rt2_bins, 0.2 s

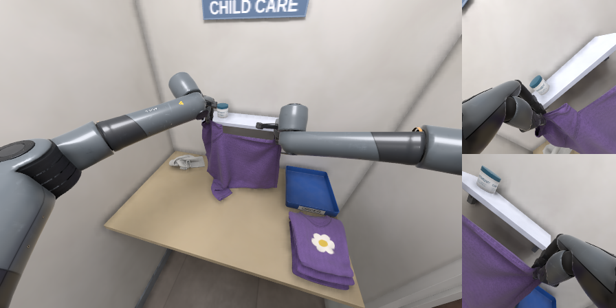R 677 -235 320, 25 -8 -96, 91 -31 26, 0, tips 15 41 124, 24 50 125, 6 51 126, -13 48 121. L 775 45 379, 28 -1 -96, -91 32 -27, 0, tips 16 -40 124, 24 -53 126, 6 -48 125, -13 -48 121. Base. Head -4 36. Camera 139 -7 655, 81 -6 -59, -7 -100 0

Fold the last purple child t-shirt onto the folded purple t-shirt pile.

0 119 131 115 126 127 128 255 128 128 128 128 128 128 128 128 128 128 128 128 118 131 116 128 127 128 255 128 128 128 128 128 128 128 128 128 128 128 128 128 128 128 128 128
